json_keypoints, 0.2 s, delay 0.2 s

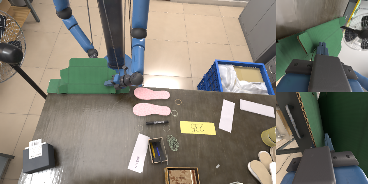R 390 -73 3, 99 17 -2, 2 0 100, 20. L 444 37 54, -11 -84 -53, -1 -53 85, 0. Base. Camera 980 225 973, -47 1 -88, -6 100 5
{"right": {"points": [271.8, -93.5, 5.6, 389.6, -73.2, -17.0, 390.5, -73.2, 22.8]}, "left": {"points": [456.6, 138.1, 118.0, 443.6, 31.9, 62.8, 443.8, 42.6, 45.9]}, "base": [0.0, 0.0, 0.000]}

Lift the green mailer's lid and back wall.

{"right": {"points": [239.0, -131.7, 3.2, 356.7, -109.2, -18.2, 357.1, -109.1, 21.6]}, "left": {"points": [457.3, 137.4, 116.3, 444.1, 29.9, 63.1, 444.4, 43.3, 41.9]}, "base": [0.2, -0.2, 0.000]}
